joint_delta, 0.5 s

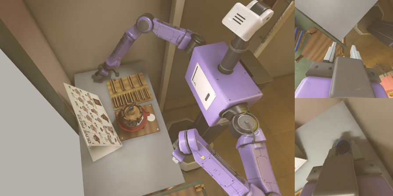R joints 112 36 8 80 36 16 -65, 638 -479 36, 60 -23 -76, -36 -93 0, 43. L joints 77 81 120 140 -33 -128 45, 331 261 260, 0 0 -100, -87 -49 0, 47. Torso joints 798. Base. Camera 541 406 1085, -16 -49 -86, -96 28 2

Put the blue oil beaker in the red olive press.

R662505491800404745531497 L500500500499500500500500 B500500500
